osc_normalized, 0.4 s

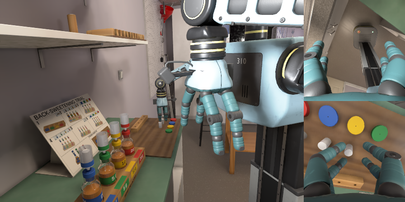R 172 -594 77, 1 2 -100, 19 98 2, 32, tips 18 -24 131, 19 24 131, -19 24 131, -19 -24 131. L 331 200 331, 0 0 -100, 0 -100 0, 112, tips 19 66 131, 19 -66 131, -19 -66 131, -19 66 131. Base. Camera 517 514 485, -24 -94 -25, -96 26 -6

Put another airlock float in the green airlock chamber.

[-0.018, -0.037, -0.018, 0.000, 0.000, 0.000, 0.43, 0.000, 0.000, 0.000, 0.000, 0.000, 0.000, 0.000, 0.000, 0.000, 0.000, 0.000, 0.000, 0.000, -0.002, 0.000, 0.000, 0.000, 0.000, -1.00, 0.000, 0.000, 0.000, 0.000, 0.000, 0.000, 0.000, 0.000, 0.000, 0.000, 0.000, 0.000, 0.000, 0.000, 0.000]
